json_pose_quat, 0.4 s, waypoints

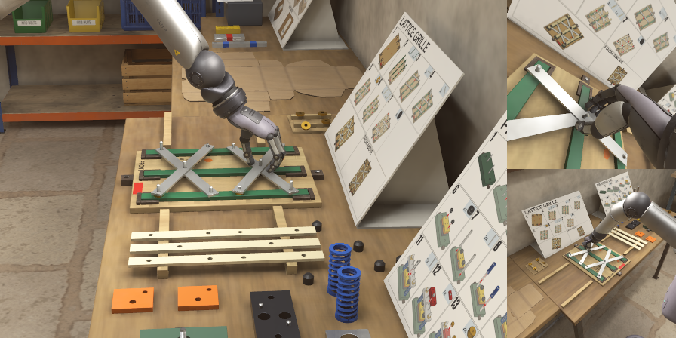R 591 -251 37, 6 9 -99, 80 -60 0, 28, tips 13 19 105, 17 59 105, 3 59 105, -10 60 102. Base. Camera 113 -1562 628, 30 86 -40, 94 -33 1
{"arm": {"position": [0.591, -0.251, 0.037], "rotation": [0.027, -0.892, -0.449, -0.050], "gripper": 0.028, "thumb": [0.013, 0.019, 0.105], "index": [0.017, 0.059, 0.105], "middle": [0.003, 0.059, 0.105], "ring": [-0.010, 0.060, 0.102]}, "base": [0.000, 0.000, 0.000]}

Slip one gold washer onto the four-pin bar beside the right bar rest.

{"arm": {"position": [0.591, -0.251, 0.060], "thumb": [0.012, 0.019, 0.105], "middle": [0.003, 0.060, 0.105]}}
